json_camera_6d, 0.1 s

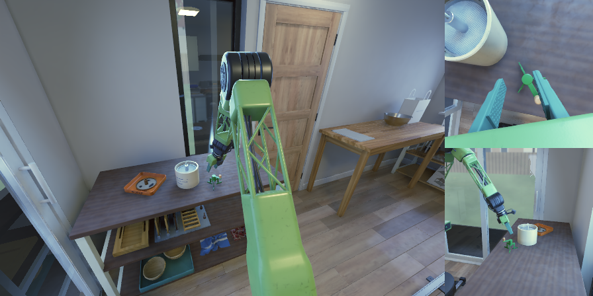R -67 133 1063, -29 67 69, 74 -30 61, 49. Camera 1578, 0 -90 -44
{"arm": {"position": [-0.067, 0.133, 1.063], "rotation": [-0.611, -0.682, 0.402, 0.735, -0.301, 0.607], "gripper": 0.049}}

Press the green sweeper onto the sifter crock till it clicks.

{"arm": {"position": [-0.047, 0.147, 1.064], "rotation": [-0.629, -0.667, 0.399, 0.720, -0.307, 0.622], "gripper": 0.048}}
